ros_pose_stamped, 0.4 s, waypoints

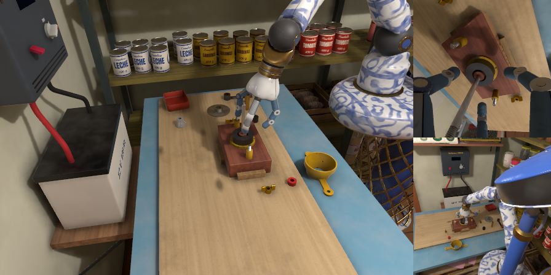R 571 165 133, 29 0 -96, -47 87 -14, 81, tips 0 -49 147, 42 24 147, -42 24 147. Base. Camera 771 828 593, -9 -80 -60, -99 14 -5
pose: {position: {x: 0.5710, y: 0.1646, z: 0.1331}, orientation: {x: -0.252, y: 0.957, z: -0.038, w: 0.142}}
gripper: {position: 0.0815}
thumb: {thumb_x: 0.0000, thumb_y: -0.0491, thumb_z: 0.1469}
index: {index_x: 0.0419, index_y: 0.0242, index_z: 0.1468}
middle: {middle_x: -0.0423, middle_y: 0.0243, middle_z: 0.1467}
base: {forward: 0.0000, left: 0.0000, turn_left: 0.000}

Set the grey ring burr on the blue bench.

pose: {position: {x: 0.5715, y: 0.1642, z: 0.0844}, orientation: {x: -0.256, y: 0.955, z: -0.038, w: 0.148}}
gripper: {position: 0.0820}
thumb: {thumb_x: 0.0000, thumb_y: -0.0494, thumb_z: 0.1470}
index: {index_x: 0.0422, index_y: 0.0243, index_z: 0.1468}
middle: {middle_x: -0.0423, middle_y: 0.0244, middle_z: 0.1467}
base: {forward: -0.0001, left: 0.0000, turn_left: 0.000}
